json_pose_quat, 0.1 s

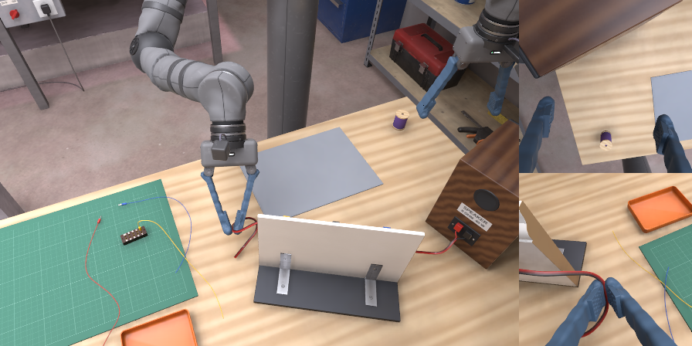R 714 -173 76, 64 0 -77, 6 -100 6, 0. L 540 269 193, 0 0 -100, 0 -100 0, 124. Camera 1111 -128 710, -64 1 -77, 4 100 -2
{"right": {"position": [0.714, -0.173, 0.076], "rotation": [0.016, 0.939, 0.040, 0.342], "gripper": 0.000}, "left": {"position": [0.540, 0.269, 0.193], "rotation": [0.000, 1.000, 0.000, 0.000], "gripper": 0.124}}

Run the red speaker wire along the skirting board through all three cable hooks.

{"right": {"position": [0.713, -0.162, 0.052]}, "left": {"position": [0.541, 0.269, 0.193]}}
